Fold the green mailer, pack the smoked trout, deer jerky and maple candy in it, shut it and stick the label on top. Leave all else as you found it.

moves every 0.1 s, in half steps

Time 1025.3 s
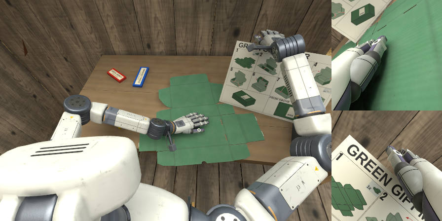C553 R588627416508593535521464591030t556604575i527643597m504653602r483644597l460623585e587624301 L508695362529594515414533462029t555396574i527357598m504347602r482356598l460377585e395630357

R452496527499506509500 Li500508508r500502502
R427492537500508512500e474490538 Li500506506
R420490542500508512500e467488545 Li500504504r500501502
R423492539500506512500e465490544
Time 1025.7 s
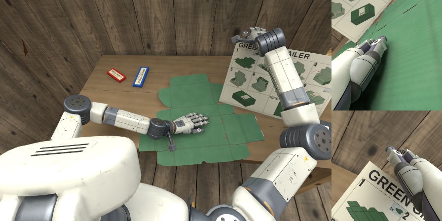C553 R575625421503594535528466590030t556604575i527643597m504653602r483644597l460623585e582622309 L508695362529594515414533461030t555396574i527357597m504347602r482355598l460377585e395630357

R423492539499506513500e460488548 Lr500502502
R422492538499508513500 Li500505505r500504504
R422492538500508512500
R422490538500508512500 Lr500502501
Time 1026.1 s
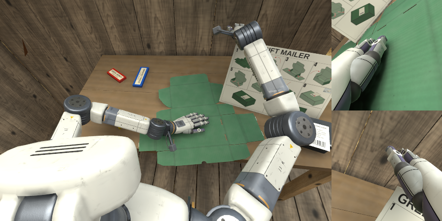C553 R558622428497594535535469588030t556604575i527643597m504653602r483644597l460623585e574620318 L508695362529594515414533461030t555396574i527357597m504346602r482355598l460377585e395630357

R423492539499508513500
R421500536499508513500
R422512527500506512500 Lr500501502
R435532509499506509500e481512512 Lr500500501
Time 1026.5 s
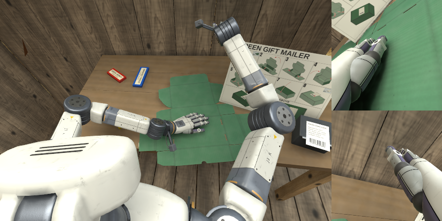C553 R539621435489593535543473586030t556604575i527643597m505653602r483644597l460623585e563619326 L508696362529594515414533461030t555396574i527356596m504346601r482355597l460377585e395630357

R454558487e506528494 Lr501502502
R472576473501502503500e524546480 Li500505506r501502503
R482584465e530552474 Lm501528522
R485584464e530548471
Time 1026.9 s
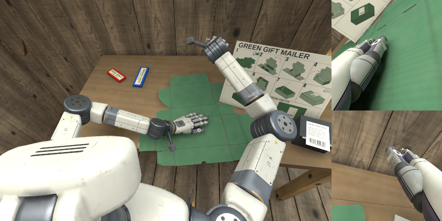C553 R533636428489593536545473585030t556604575i527643597m505653602r483644597l460623585e567627323 L508696361529594515414533461030t555396574i527356596m504346601r482355597l460377585e395630357

R485582464 Lr500501501
R485580464 Lr500502502
R486580463 Lr500501501
R489576465 Lr500502502
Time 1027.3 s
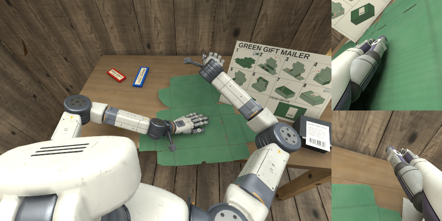C553 R529652419488593536545473585030t556604575i527643597m505653602r483644597l460623585e571636317 L508696361529594515414533461030t555396574i527356597m504346601r482355597l460377585e395630357

R499568468
R508548472 Lm501529522
R519532477 Lr500503502
R518518486e519498481
